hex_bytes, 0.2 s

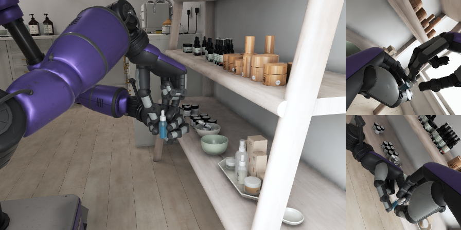R -48 275 932, 5 100 -7, 70 1 71, 24, tips 26 57 217, 42 107 220, 11 107 219, -18 70 115, -37 68 105. L -42 335 938, -8 9 -99, -100 -2 8, 23, tips 26 -58 218, 41 -106 220, 11 -107 219, -18 -75 98, -39 -73 89. Camera 487, -1 29 96, 100 3 0

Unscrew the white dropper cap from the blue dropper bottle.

80D80180F80A80FBEEE368038318038007DB7F380280D7FC8008008008008008008068048069068277E9F44800800800800800800800800800800800800800800800
